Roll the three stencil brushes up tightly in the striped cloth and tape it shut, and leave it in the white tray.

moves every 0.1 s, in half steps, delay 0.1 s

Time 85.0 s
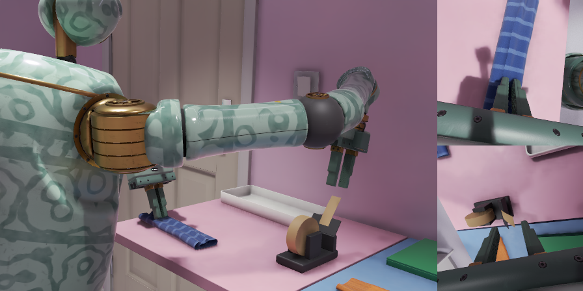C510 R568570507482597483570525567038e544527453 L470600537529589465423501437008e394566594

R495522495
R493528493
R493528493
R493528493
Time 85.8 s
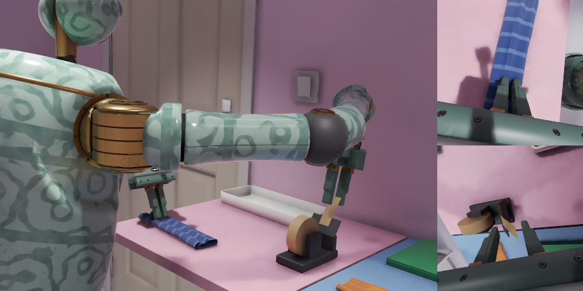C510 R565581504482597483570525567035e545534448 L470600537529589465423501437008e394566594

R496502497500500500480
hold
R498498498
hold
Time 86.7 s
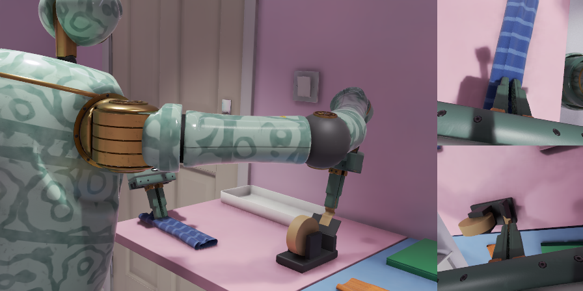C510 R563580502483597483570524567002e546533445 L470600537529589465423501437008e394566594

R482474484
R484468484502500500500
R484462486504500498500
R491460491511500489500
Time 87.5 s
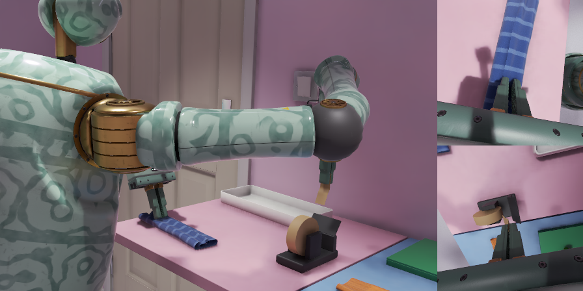C510 R560565499498600498572502569002e546528431 L470600536529589465423501437008e394566594

R488482503500500500500
R476480505495502505500
R467476508493502507500
R453484514493502509500
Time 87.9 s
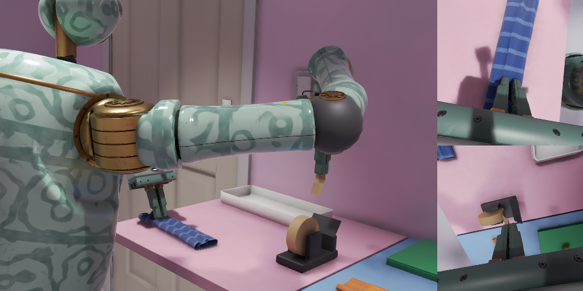C510 R555560501496600496573506569002e546523433 L470600537529589465423501437008e394566594

R442492517493502509500
R432496520495502507500
R422498524495502507500
R415500527493502509500
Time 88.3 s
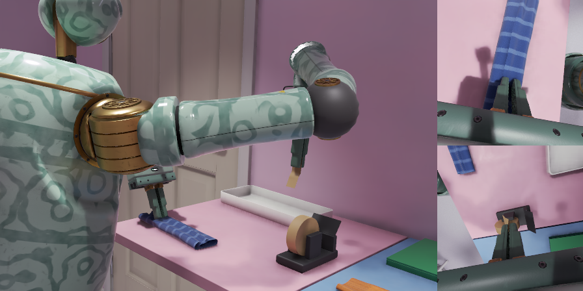C510 R540559505491599491573513567002e545519439 L470600536529589465423501437008e394566594

R413500527493502509500e495492539
R413504527493502509500
R413508527495502509500
R413518527495502509500
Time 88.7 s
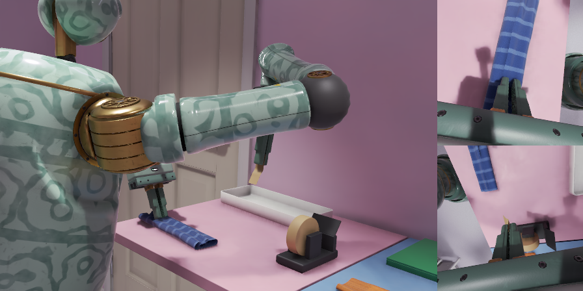C510 R521560511485598486573521565002e543517448 L470600537529589465423501437008e394566594

R413528527493502509500
R413540527493502509500
R413548527495500509500
R413550527495502509500
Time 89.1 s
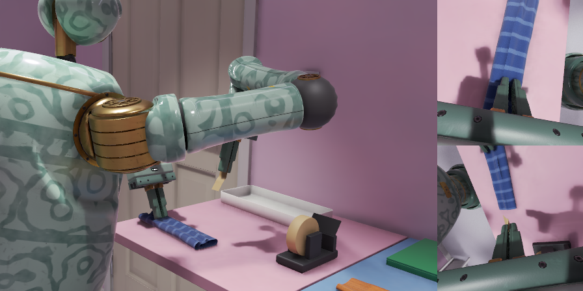C510 R501569517479596481572529563002e541521460 L470600537529589465423501437008e394566594

R415552527495502507500
R420554524495502507500e479548557
R428554521495502509500
R440552517495502509500
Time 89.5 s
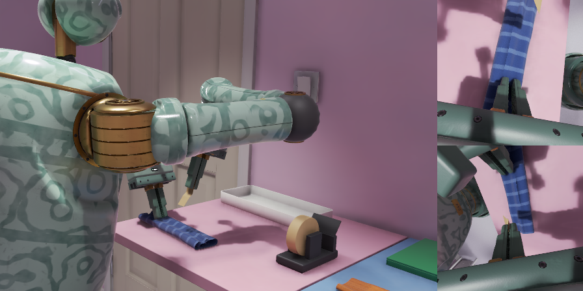C510 R484580522473594477571535561002e536531473 L470600537529589465423501437008e394566594

R451550514493502509500
R463542511493502509500
R473532507495502507500
R484522504497502504500
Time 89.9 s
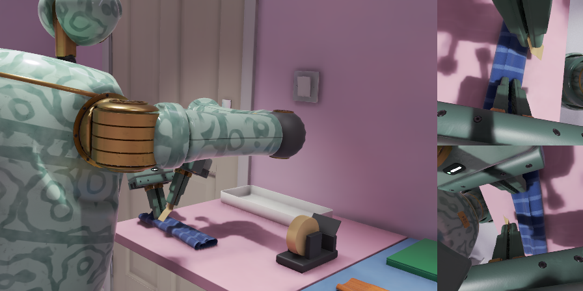C510 R475590525467590472570543558002e532538479 L470600537529589465423501437008e394566594

R494514501
hold
hold
hold
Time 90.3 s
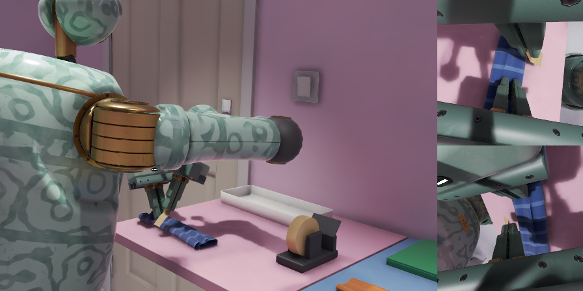C510 R474592525467590472570544557002e532540479 L470600537529589465423501437008e394566594

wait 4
R509510507
R518520514
R518520512
R513514510
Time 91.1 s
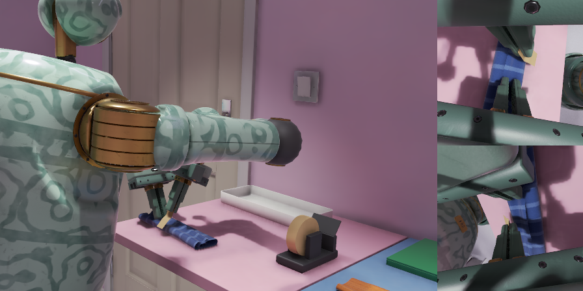C510 R476595527466590472569544557002e531542479 L470600537529589465423501437008e394566594

R511514511507500491500
R511514509514500482500
R509514505518500480500
R506516503519500477500
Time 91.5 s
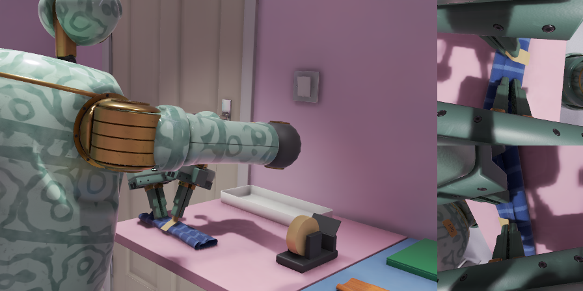C510 R479598529474594478573534560002e532542479 L470600537529589465423501437008e394566594

R502514502519500477500
R500512502519500477500
R500512500519500476500
R500512498517500478510
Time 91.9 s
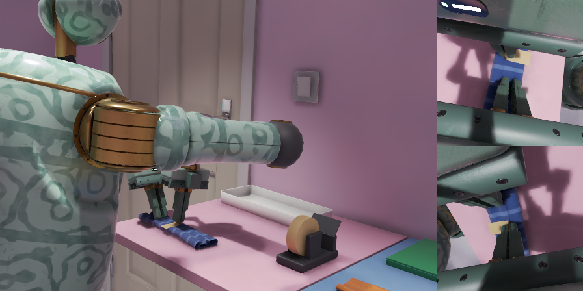C510 R480601529491599493577511563002e532541479 L470600537529589465423501437008e394566594

R500510498510500487506
R500504500503500496514
R500500500
R500496500500500500513
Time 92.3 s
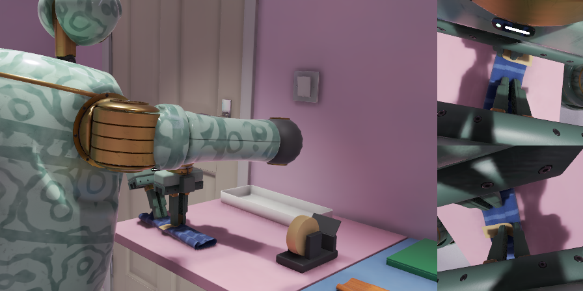C510 R480602529500600500577500563024e532541479 L470600536529589465423501437008e394566594

R504494503
R513496510e500506498
R527498521e502510496
R534498528
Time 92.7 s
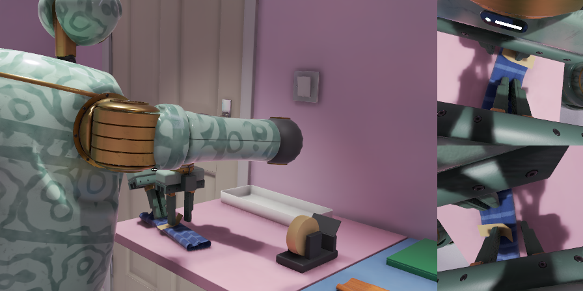C510 R482601531500600500577500563036e532541478 L470600537530589465423501437008e394566594

R524502519
R509506505500500500503
R500506500
hold
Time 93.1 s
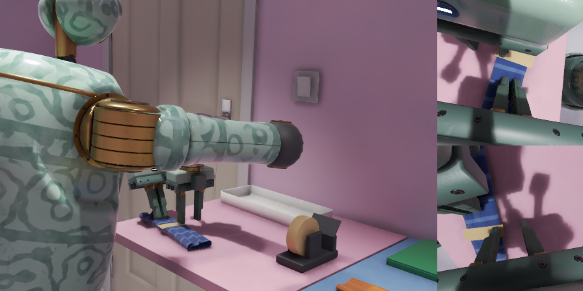C510 R486602534500600499577501563039e532542478 L470600536530589465423501437008e394566594

R500494500
R498486498500500500507
R491488493
R484492486500500500516
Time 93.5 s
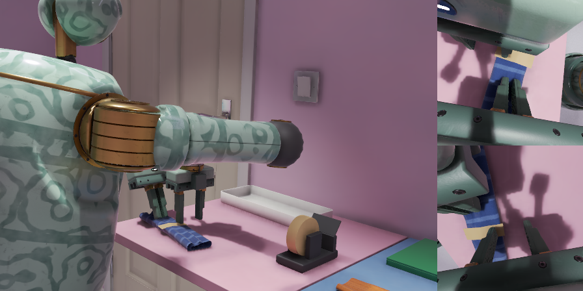C510 R486601534500600499577501563046e532541478 L470600537529589465423501437008e394566594

R475494479
R469492476500500500508
R473494479
R480496484
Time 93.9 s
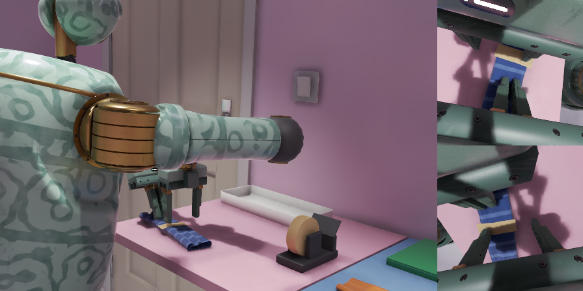C510 R480599530500600500577500564070e532539479 L470600537529589465423501437008e394566594

R489498491
hold
hold
hold
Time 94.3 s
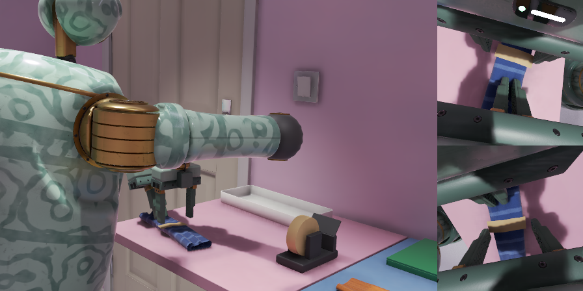C510 R478599528500600499577501563070e532538479 L470600537529589465423501437008e394566594

R496502497500512500491
R491508493500520500500 L500500500
R493516495500514500500 L500492498
R498522498 L498482500500500500503
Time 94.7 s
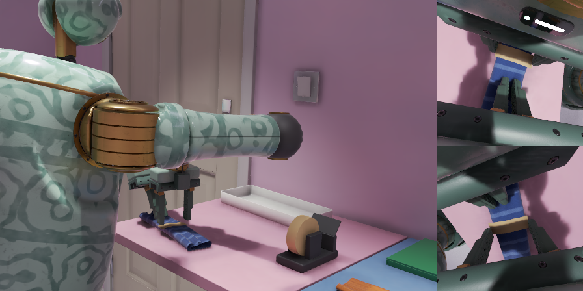C510 R477601527500600499583501556061e532539479 L470600536529589465423501437008e394566594

R500524498 L491480509500500502500
R498524498500500500486 L481484523502500502505
L466484538504500503500
R500504500500500498490 L454480554505500505507
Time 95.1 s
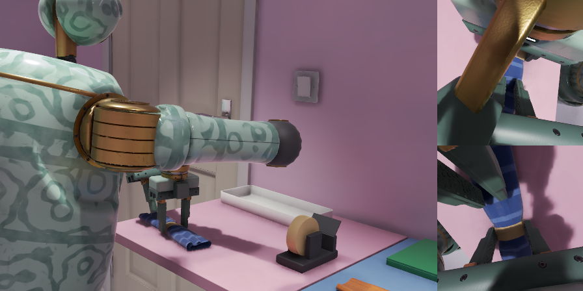C510 R477605527499600499583501555048e531542479 L466596542528590467423501436015e389561596

R500502500500500500490 L445478563507500505500
R500500498500500500490 L442476568507500505506
R500498498500500500490e500508498 L443476565507500507500
R500500498500500500490 L451480560507500507500
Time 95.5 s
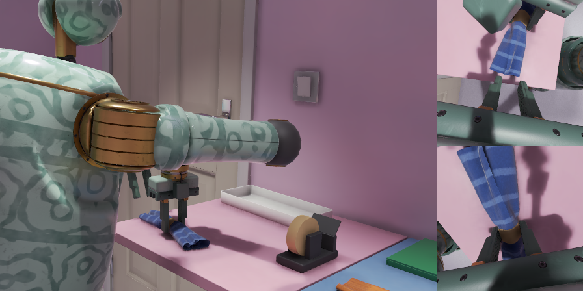C510 R477605527500600500583500555033e531542479 L453591556524593471423501436028e374552598

R500496498500500500490 L463486545
R500496498500500500490 L475488529502500504500
R500498500 L488494514
R502502498500500500490
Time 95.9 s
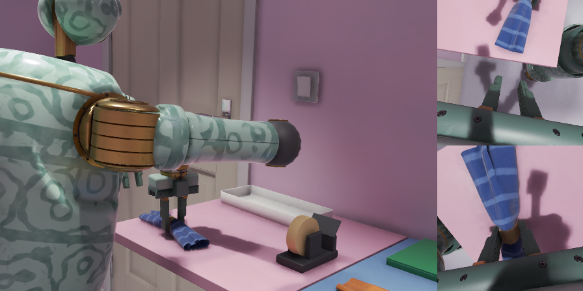C510 R477603528500600500583500555025e531541479 L448588563522594474423500436028e367548598

R500508498498500500490
R502508498498500500490 L500500500
R504514500498500500491
R502514500500500500491
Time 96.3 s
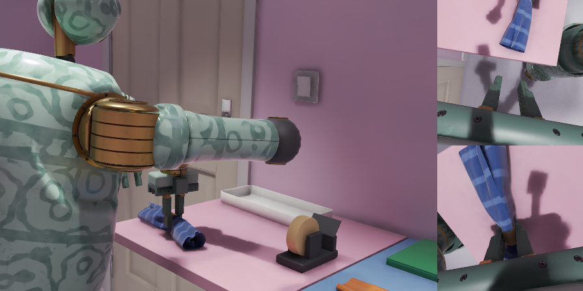C510 R477602527500600500583500555017e531540479 L447589563522594474423500436028e367548598

R500516498500500500491
hold
hold
hold
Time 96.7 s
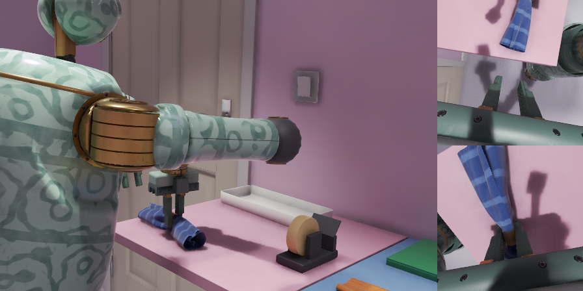C510 R477602528500600500583500555017e531540479 L447589563522594474423500436028e367548598

hold
hold
hold
hold
